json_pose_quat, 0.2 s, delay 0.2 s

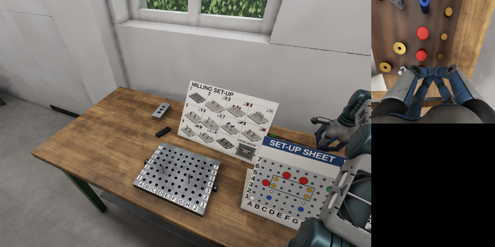R 719 -170 951, 6 0 -100, 75 -66 4, 4, tips 0 -11 159, 11 0 158, 0 12 159, -12 0 159. Base. Head 24 43. Camera 17 196 1552, 67 30 -68, 41 -91 0
{"arm": {"position": [0.719, -0.170, 0.951], "rotation": [0.011, 0.912, 0.410, 0.030], "gripper": 0.004, "thumb": [0.000, -0.011, 0.159], "index": [0.011, 0.000, 0.158], "middle": [0.000, 0.012, 0.159], "ring": [-0.012, 0.000, 0.159]}, "base": [0.000, 0.000, 0.000], "head": [0.420, 0.750]}

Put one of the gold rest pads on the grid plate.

{"arm": {"position": [0.718, -0.170, 0.952], "rotation": [0.012, 0.911, 0.410, 0.031], "gripper": 0.035, "thumb": [0.000, -0.026, 0.157], "index": [0.026, 0.000, 0.158], "middle": [0.000, 0.027, 0.158], "ring": [-0.027, 0.000, 0.158]}, "head": [0.418, 0.750]}
